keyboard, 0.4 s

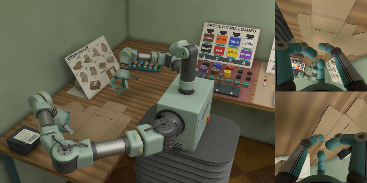R -125 948 1477, -21 88 -44, -38 -48 -79, 9, tips 0 0 146, 17 9 108, -16 10 108. L -333 852 1014, 26 90 35, -92 34 -19, 9, tips 0 0 147, 16 -9 108, -16 -10 108. Base. Camera 1817, -1 54 84, 100 1 0

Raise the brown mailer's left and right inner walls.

R> f7 L> a23 f17 s33 k3 q20 l7
